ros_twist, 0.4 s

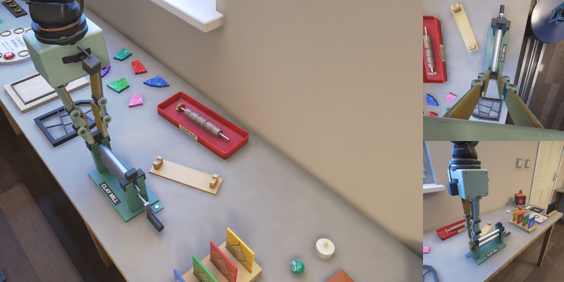R 567 516 140, 0 0 -100, -100 0 0, 22. Camera 390 -100 702, 45 53 -72, 76 -65 0

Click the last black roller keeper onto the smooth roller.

twist: {linear: {x: 0.002, y: -0.001, z: -0.022}, angular: {x: 0.00, y: 0.00, z: 0.00}}
gripper: {position: 0.001}
